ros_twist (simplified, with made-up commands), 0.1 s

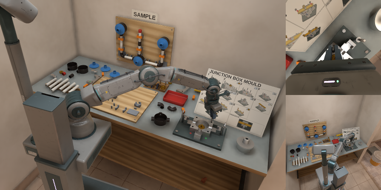R 432 -657 943, 15 -19 -97, -78 -62 1, 9. Base. Camera -753 -588 1868, 78 24 -58, 32 -95 4

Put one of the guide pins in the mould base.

twist: {linear: {x: -0.006, y: -0.007, z: -0.013}, angular: {x: 0.00, y: 0.00, z: 0.00}}
gripper: {position: 0.000}
cmd_vel: {linear: {x: 0.000, y: 0.000}, angular: {z: 0.00}}
